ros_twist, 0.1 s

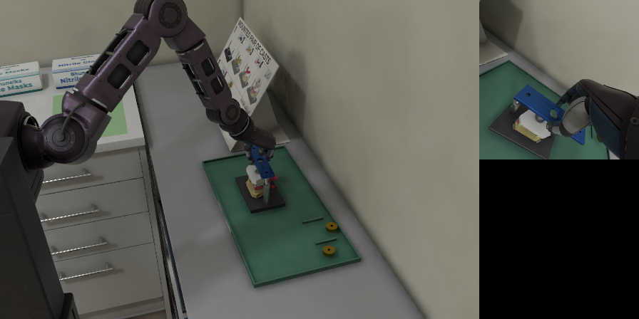R 280 -566 129, 10 2 -99, 15 -99 0, 19, tips 13 17 104, 13 59 105, 6 38 53, -8 35 47, -18 35 42. Base. Camera -825 -430 903, 82 -6 -57, -9 -100 -3

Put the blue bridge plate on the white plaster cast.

twist: {linear: {x: 0.018, y: 0.004, z: -0.030}, angular: {x: -0.03, y: -0.02, z: 0.05}}
gripper: {position: 0.004}
thumb: {thumb_x: 0.000, thumb_y: 0.000, thumb_z: 0.000}
index: {index_x: 0.000, index_y: 0.000, index_z: 0.000}
middle: {middle_x: 0.000, middle_y: 0.000, middle_z: 0.000}
ring: {ring_x: 0.000, ring_y: 0.000, ring_z: 0.000}
little: {little_x: 0.000, little_y: 0.000, little_z: 0.000}
cmd_vel: {linear: {x: 0.000, y: 0.000}, angular: {z: 0.00}}
